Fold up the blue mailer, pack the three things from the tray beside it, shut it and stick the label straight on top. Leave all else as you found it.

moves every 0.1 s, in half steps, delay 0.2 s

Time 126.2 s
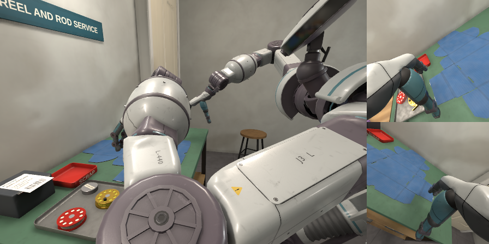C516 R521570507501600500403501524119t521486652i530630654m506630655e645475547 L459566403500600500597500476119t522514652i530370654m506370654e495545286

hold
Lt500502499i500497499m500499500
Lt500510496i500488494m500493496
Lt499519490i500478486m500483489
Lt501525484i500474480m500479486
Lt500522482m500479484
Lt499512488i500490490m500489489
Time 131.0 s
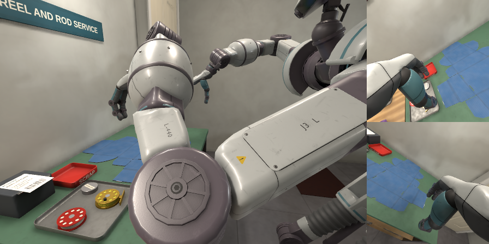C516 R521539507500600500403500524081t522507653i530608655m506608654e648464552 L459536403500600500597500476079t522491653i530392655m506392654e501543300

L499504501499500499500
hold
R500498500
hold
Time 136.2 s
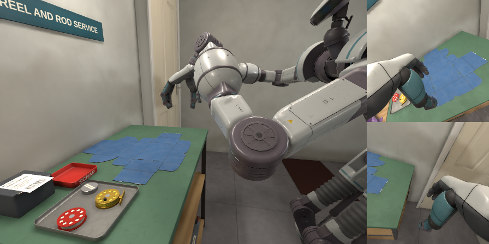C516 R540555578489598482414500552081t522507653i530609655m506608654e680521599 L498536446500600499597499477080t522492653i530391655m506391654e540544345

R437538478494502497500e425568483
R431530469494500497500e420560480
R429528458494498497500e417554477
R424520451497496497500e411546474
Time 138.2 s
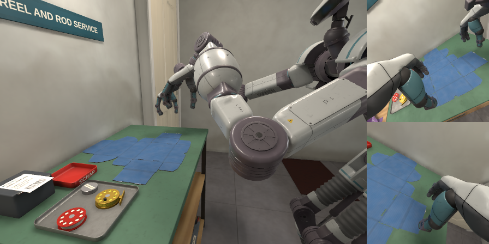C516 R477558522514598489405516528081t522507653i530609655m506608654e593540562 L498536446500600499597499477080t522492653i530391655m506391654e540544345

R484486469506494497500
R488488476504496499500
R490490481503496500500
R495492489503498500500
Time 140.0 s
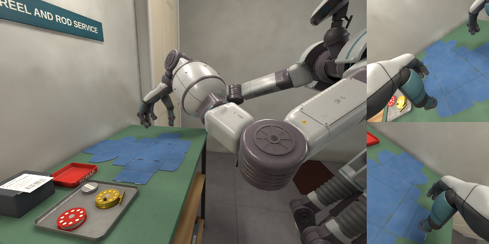C516 R470565514517598496404517523081t522507653i530609655m506608654e586541555 L471557433510599497597489476080t522492653i530391655m506391654e544544335

R493534501 L416562462499500496500
R493534501 L417566463499500496500
R491530503 L423562463499500496500
R496520501 L452538477
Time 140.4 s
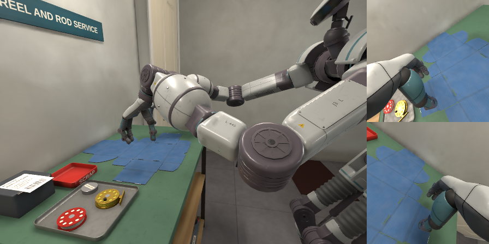C516 R468573514517598496404518523081t522507653i530609655m506608654e587544554 L453570424515599496596484476080t522492653i530391655m506391654e543546339

L483514491
hold
R501498501 L501498501
hold
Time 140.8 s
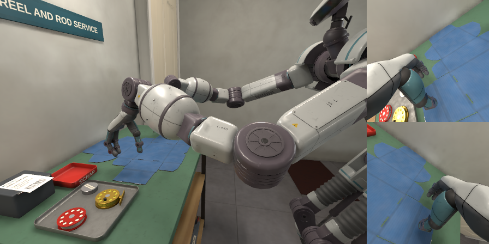C516 R467577514517598496404517523081t522507653i530609655m506608654e587545553 L444577420517598496596482476080t522492653i530391655m506391654e543546341

hold
hold
R499502499 L497502500
hold
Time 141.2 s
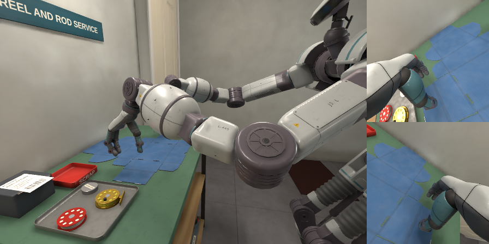C516 R467577514517598496404517523081t522507653i530609655m506608654e587545553 L445577420517599496596483476080t522492653i530391655m506391654e543546341

R500500500 L500500500
hold
hold
R499528501 L500530500
R500554503 L500558500
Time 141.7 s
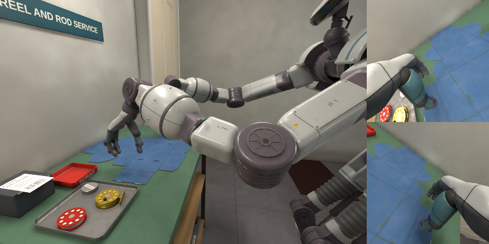C516 R467577514517598496404517523081t522507653i530609655m506608654e587545553 L444577420517599496596483476080t522492653i530391655m506391654e543546341

R500560503 L499562501
R499542501 L497542500
R500534500 L500536500
R507530499 L507532499
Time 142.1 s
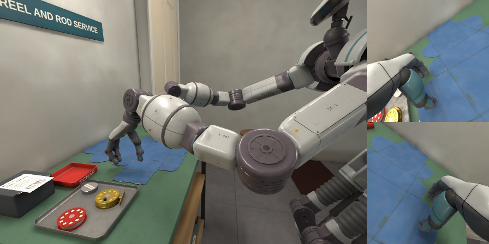C516 R467587515517598496404518523081t522507653i530609655m506608654e589549552 L444588420517598496596483476080t522492653i530391655m506391654e545551341

R535518499e528510523 L535520499
R566508500 L565508501
R583502500 L582502501e529516452
R585502499i500498500 L586502503e528512454
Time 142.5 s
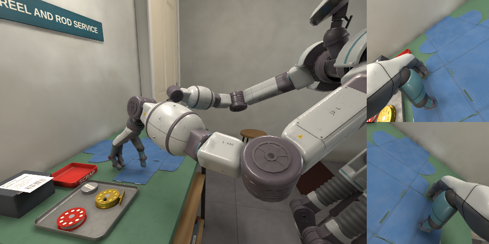C516 R474591515516599496404516523082t522507653i530610655m506608654e594552556 L451592420516599496596484476081t522492653i529391654m506391654e549555337

R581502500 L583502503500500497500
R581504500 L582502501
R582502499 L582502501i501501500
R582502499 L585502501
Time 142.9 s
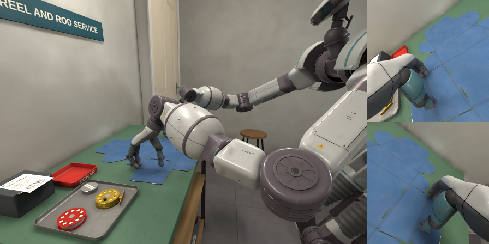C516 R492591514515599496404516524082t522507653i530609654m506608654e608556565 L469592421515599496596484477081t522492653i529391655m506391654e555558327

R582502499i500498500e555498536 L585502501
R582502499 L582502501
R582502499i501498500 L581502503e523504472
R572496500t500501500i501498500m500499500 L576500501e520500475
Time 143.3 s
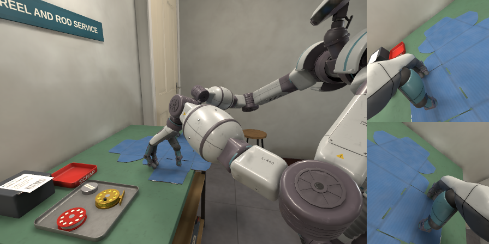C516 R509591514515599496404516524081t522507653i529608654m506608654e620556573 L487592421515599496596484477081t522492653i530391654m506391654e562561320

R527464502t500502500i500498500 L540488498
R473434501497500497500t500506500i500496500m500498500 L500474492t500501500i500499500m500499500
R431436489494500497500t500511500i499493500m500496500 L489476483501500501500
R411458477494500497500t500501500i500501500m500499500 L499492473503500509500
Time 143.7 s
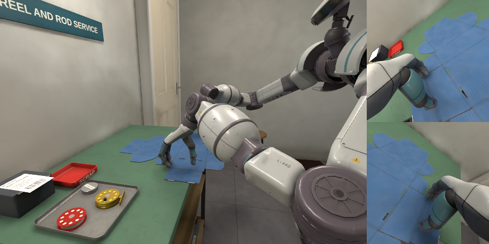C516 R516584514516599495404516523078t522509653i530606654m506607654e623554576 L497589420516599496596484477081t522492653i530392655m506391654e564560317

R407468467493502498500t500497500 L513500468504500513500
R406470463492502500500m500502500e416486450 L520500464504500516500
R404474464493502501500 L525504465503500514500
R403474466493502501500 L522506468504500513500
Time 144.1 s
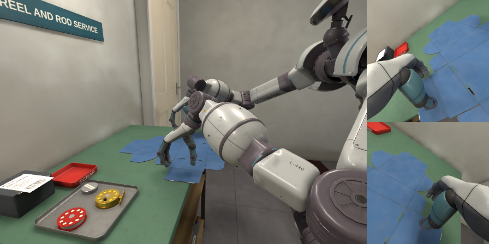C516 R496576508518598489405520523076t521510653i530606654m506606654e605551566 L498588414507600498597493476082t522493653i530391655m506390654e570558308

R402474464493502501500 L513508479503500509500
R402476464493502501500 L507512487501500504500
R403476466493502501500 L503514494
R403476466493502501500 L499516499
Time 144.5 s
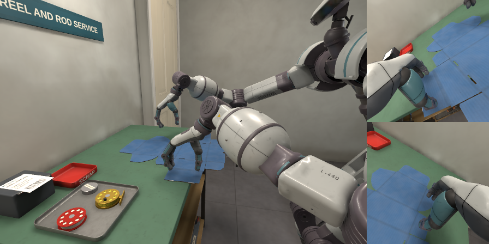C516 R475570500519597483405522523077t521509653i530607654m506607654e588547552 L501590409500600500597500476082t522493653i530391655m506390654e577557301

R403474466491502503500 L499516501
R403476466491502503500e436454431 L500516500
R403482474494504503500 L501514499
R404490487497504503500 L501512499
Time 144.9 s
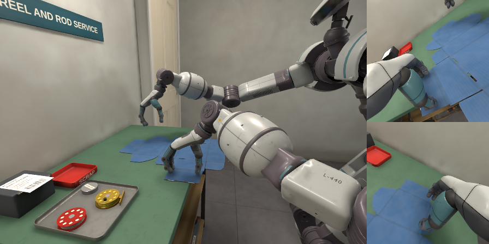C516 R454565492520595476406525522077t521509653i530607654m506607654e572538537 L501594409500600500597500476082t522493653i530391655m506390654e578558300

R408502503 L500512500
R412510515 Lt500501500
R435512516
R469506508
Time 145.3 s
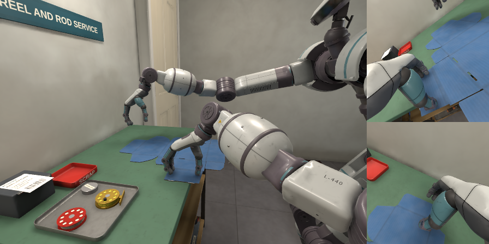C516 R434564491520594474406526522077t521509653i530607654m506607654e560525518 L501594409500600500597500476082t522493653i530391655m506390654e578559300

hold
Lt499500500i499500500m499499501
hold
R496526499500498500500 L504510499503500506500
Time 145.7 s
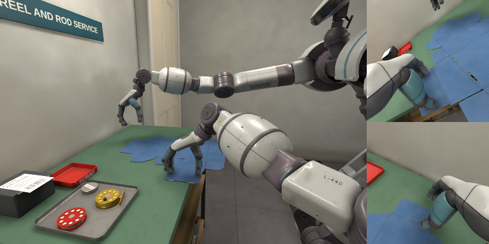C516 R431565492518595474406524523077t521509653i530607654m506607654e558522514 L501594409500600500597500476083t521493653i530391655m506391654e578559300

R492566491499498496500 L506508497505500517500m500499501
R492590489 L509506497505500526500e533500474
R493586490500500497500 L509506497505500528500t500501501
R503570494500500497500 L507506499505500523500
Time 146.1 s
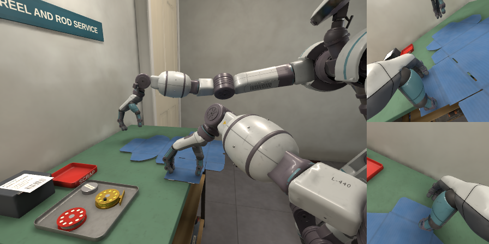C516 R430576491521594474406527522077t521509653i530607654m506607654e557524509 L501593409490599502597511477082t521493653i529391654m506390655e582558297

R514550495 L504510499
R528530495
R544512491e538562571 Lt500502500
R544480488499494501500e536540568 Lt500501500i500502500m500501500
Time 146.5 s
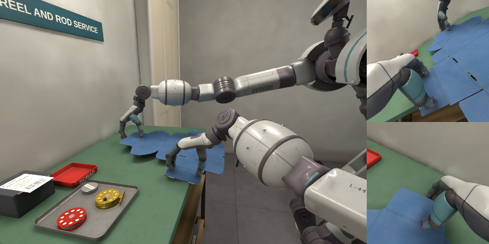C516 R433587489522594474406528522077t522509653i530607654m506607654e560532510 L502592409481598505595520477082t521493654i529391654m506390655e585559295

R531434484497484503500 Lt500496500i500504501m500502500
R524400482494482506500 L496516499500500497500t501493500i500505500m500503499
R530396485493490507500i500498500 L493524498497500486500
R540404492491498506500 L490532501495500477500
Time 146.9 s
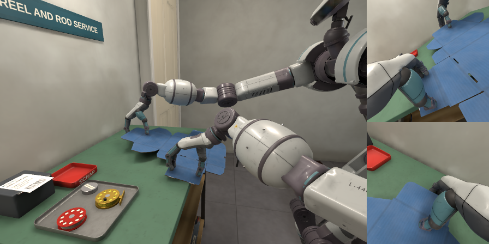C516 R441575486520594474404524514078t522509653i530608654m506607654e565536523 L502593409482598505595518477081t521494654i529394655m506391654e585558295

R545410492491500506500e523498553 L489538503492500474500t500495500i500501500m500501500
R551414490491502506500i500498501 L490538501493500479500t501496500i501500500m500500501
R560418487491502506500 L496536501t501497500i500499500
R568424481491500506500 L500534500t501497500i500498500m500499501
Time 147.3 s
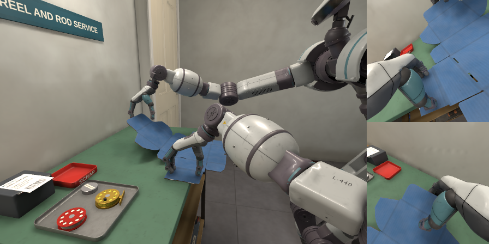C516 R452554484514594470403519513078t522509653i530607654m506607654e571536534 L501594409499600501597501476080t521494653i529394654m506392654e578558300

R574428481491500506500 Lt501497500
R578436483491500503500 Lt501498501
R582444482492500500500e529508539 Li500497501
R585452479490500498500e528506534
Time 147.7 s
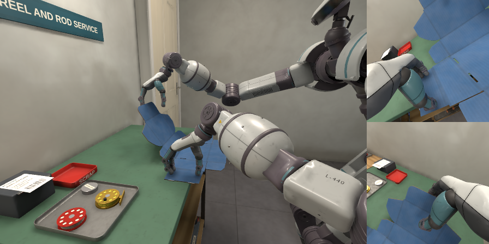C516 R469538480509593465402514513078t522509653i530607655m506607654e578540544 L501594409500600500597500476080t520494653i529394654m506392654e578558300

R589458477489500494500i500499499 Lt501499500m500498501
R592466478489500491500
R594474479490500490500
R595482478492500489500
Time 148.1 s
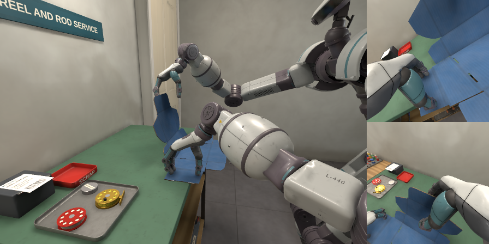C516 R490528475510590458402516512078t522509653i530607654m506607654e584543551 L501594409500600501597500476080t520494653i529394655m506392654e578558300

R597490476493500487500e522506523
R595498475495500483500e525484540
R595508475495500480500e530466551
R594516476495500477500e532468547
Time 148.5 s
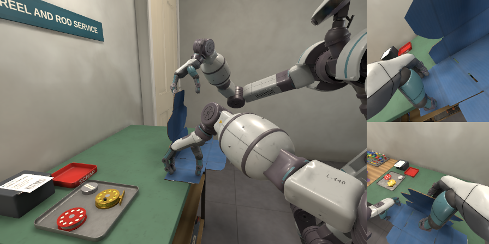C516 R512525470516587454404524512078t522509653i530606654m506608654e590544557 L501594409500600501597501476080t520494653i529394655m506392654e578558300

R594526476496498476500i500501501m500499500e530472543
R591538476496498476500e530482537
R585546476496500473500e529504525
R580556479495500472500m500498500e527524510
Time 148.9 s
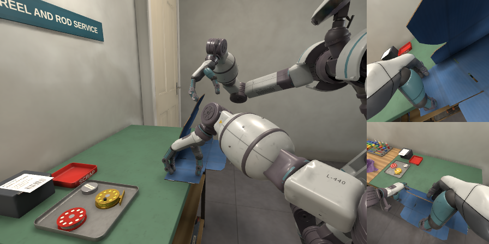C516 R535530465529583452408538512078t522509653i530607655m506608655e597538567 L501594409500600501597501476080t520494653i529394655m506392654e578558300

R574568479495498472500e530536505
R555576483498498472500
R527574491498500474500
R484572501499498482500
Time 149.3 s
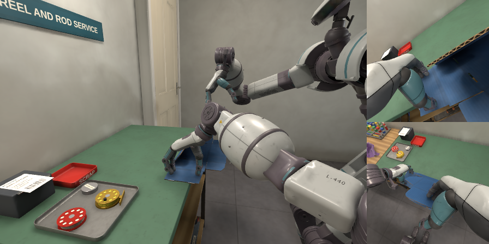C516 R552542460544575450417555510077t522509653i530607655m506606654e604545569 L501594409499600501597501476080t520494653i529394655m506392654e578558300

R440566513502496487500m499501500
R412560518503498492500
R405558520504498496500m499502500
R405560520504498496500m500503500
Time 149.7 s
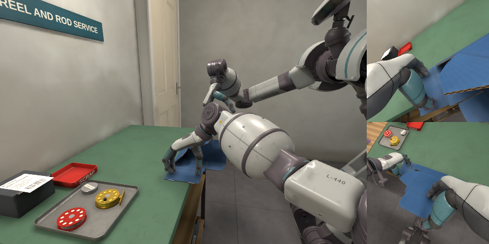C516 R544556462553570451424564509077t522509653i530607655m506605654e603550566 L501594409499600501597501476080t520494653i529394655m506392654e578558300

R405560520504498496500
R411560520504498499500m500504501
R422556514506496500500
R445556509510492502500m500505501
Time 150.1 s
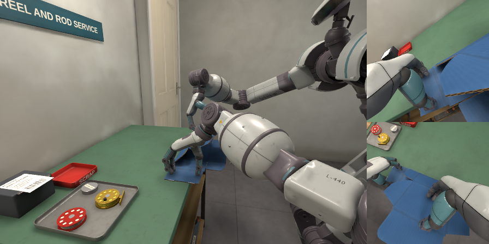C516 R525567467556569454426566509076t522509653i530607655m506604654e597551559 L501594409499600501597501476080t520494653i529394655m506392654e578558300

R469552502514490506500m500507501
R487542498514492506500
R494528500508496503500m499517503
R497520500m499518504
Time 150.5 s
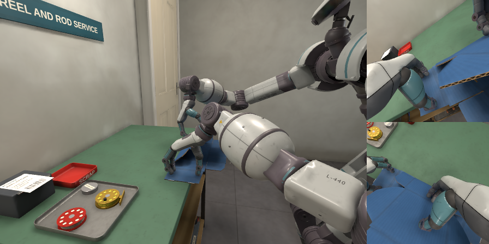C516 R517576468556574464423563509072t522509653i530607655m507596651e592550555 L501594409500600501597501476080t520493653i529394655m506392654e578558300

Rm499519504
Rm498519504
Rm498520504
Rm498519503
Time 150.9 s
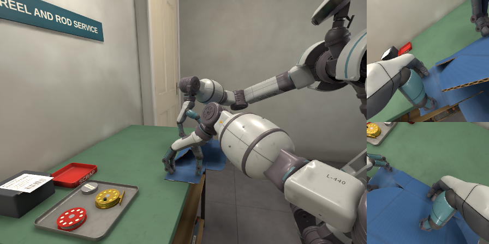C516 R517576468556576466422562510076t522509653i530607655m506603653e592550555 L501594409499600501597501476080t520493653i529394655m506392654e578558300

hold
Rm499516502
hold
hold
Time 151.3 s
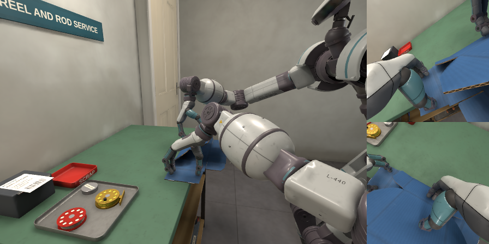C516 R517576468555576466422561510079t522509653i530607655m505609654e592550555 L501594409499600501597501476080t520493653i529394655m506392654e578558300

Rm499512502
Rm500512501
Rm500511501
Rm500510501
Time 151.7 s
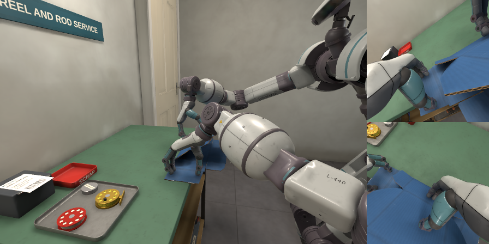C516 R517576468555576466422561510079t522509653i530607655m505610655e592550555 L501594409499600501597501476080t520493653i529394655m506392654e578558300

hold
Rm500509501
Rm500508501
hold
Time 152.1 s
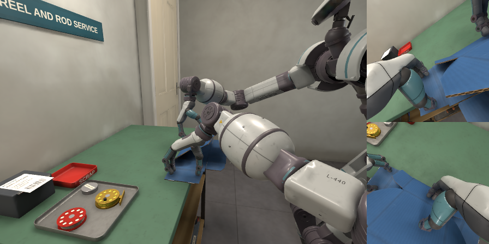C516 R517576468555576466422561510079t522509653i530607655m506610655e592550555 L501594409499600501597501476080t520493653i529394655m506392654e578558300

Rm499507501
hold
Rm499506501
R501510499496502496500
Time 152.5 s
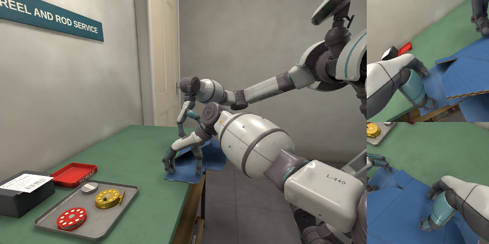C516 R517576468555576466422561510079t522509653i530607655m506610655e592550555 L501594409499600501597501476080t520493653i529394655m506392654e578558300

R507492499489510494500m500505501
R517470497485516493500
R533450493485514495500m501499500e524498524
R545436489487510498500m500496500
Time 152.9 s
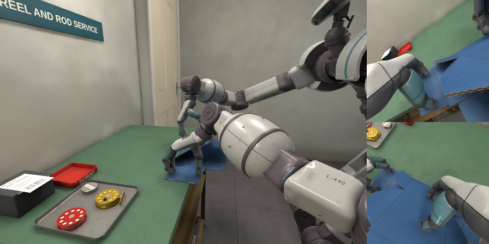C516 R519573468554573458423563512082t522509653i530607655m505616656e594551557 L501594409499600501597501476080t520494653i529395655m506392654e578558300

R555430485491508503500m500494500
R560426484493506504500m500494500
R557420487496504510500t500507500i500497500m500500499
R551416487498502516500t500515500i500492500m500499499
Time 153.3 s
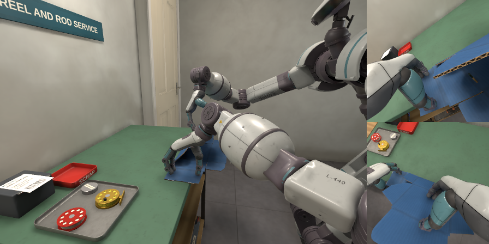C516 R531557465549572450422562512079t522509653i530607655m506610656e599549563 L501594409499600501597501476080t520494653i529394655m506392654e578558300

R543412487501500521500t501517499i500489499m500497499
R530410491502498528500t500494500i500503500m500496500
R501422499504498530500i500507500
R473434507505500531500i500508500
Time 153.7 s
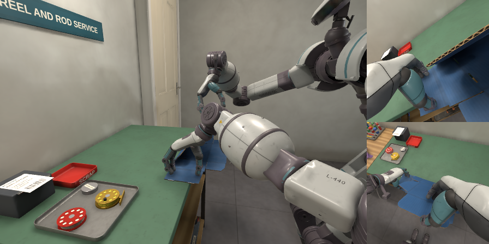C516 R541538462535579450413547514060t522522653i530599655m506608654e600543567 L501594409499600501597501476080t520494653i529394655m506392654e578558300

R446446513507500530500e487464507 L499534499
R429452519508498528500
R416456520512498527500
R420456518515498521500
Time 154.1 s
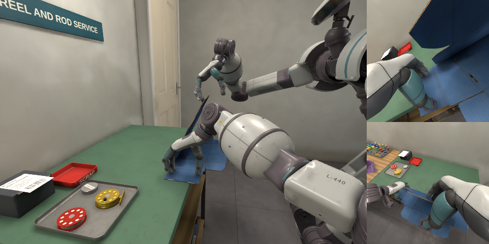C516 R531525465516588455404525515077t522509653i530607655m506607655e597535569 L501594409499600501597501476080t520494653i529394655m506392654e578558300

R450448520514498514500
R485448522513496510500t500498500i500502500m500502500
R518476527514492506500t500495500i500505500m500505500
R536508529514490503500t500494500i500505500m500505500
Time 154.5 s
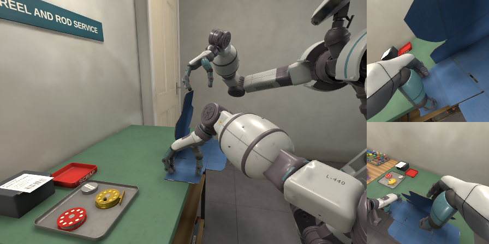C516 R521514470505593464402511514078t522509653i530607655m506607655e592526568 L501594409499600501597501476080t520494653i529395655m506392654e578558300

R548530532516486502500t500496500m500504500
R546532530516486502500
R525522517510492502500
hold
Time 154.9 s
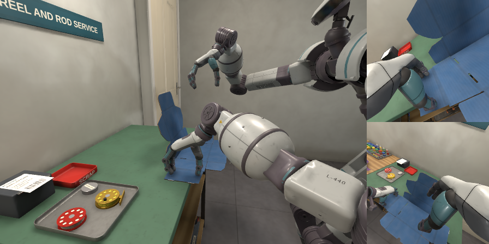C516 R531517477505597476400507506088t521504654i530612655m506612655e600526574 L501594409499600501597501476080t520494653i529394655m506392654e578558300

hold
hold
hold
hold
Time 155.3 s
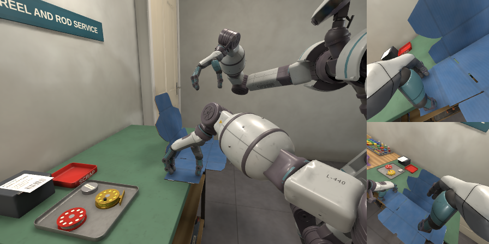C516 R533518478505597477400506505088t521504654i530612655m506612655e601526575 L501594409499600501597501476080t520494653i529394655m506392654e578558300

R492504500
hold
R492504500
hold
hold
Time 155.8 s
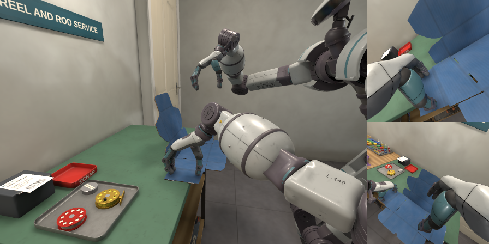C516 R532518478505597477400506505088t521504654i530612655m506612655e601526575 L501594409499600501597501476080t520494653i529394655m506392654e578558300

R493508501500498500500 L499526499
R493528510504484501500 L500490497499502499500t501500500i500496499
R491550520510472504500 L504452499499504499500t501497500i500499499m500502500
R491558525511466506500 L518448527500504503500t501494500i500504499m500506500e480490511
R497558525511464506500 L536474554t500490500i500508500m500510500e477514534
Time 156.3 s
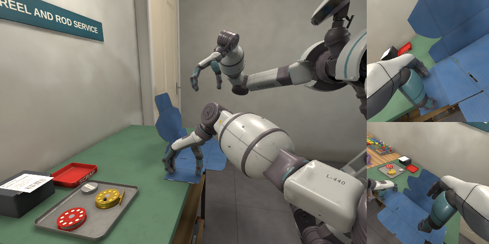C516 R531522479506598480400506497088t522504654i530612655m506612655e605528577 L501592409500600500597500475082t521493653i529392655m506391655e577556299

R497560525510466507500 L544494569500500503500t500489500i500510500m500511500e477532548
R493560524510466507500 L540500570500500503500t500495500i500506500m500505500e478534552
R493562524510466504500 L538500569501500504500t500497500i500505500m500504500e478534555
R494560523510466504500 L540498567t500501500i501500500m500501500e479534556
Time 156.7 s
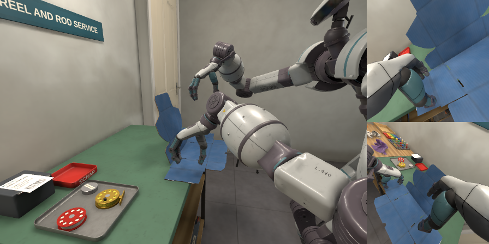C516 R530535485505599490404502471088t522504654i530612655m506612655e614534580 L508586420498600501596502473061t521483653i529401654m506402655e572561308

R497560523511464506500 L543498567500500503500t501490499i500507499m500504499e481532558
R495558524511464506500 L543496567501500507500t500500501i500501500m500501500e483530558
R497560523510466507500 L547496566504502510500t500498500i500501500m500501500e489532552
R494560523510466507500 L550494563504504513500t500503501i500498501e494532548
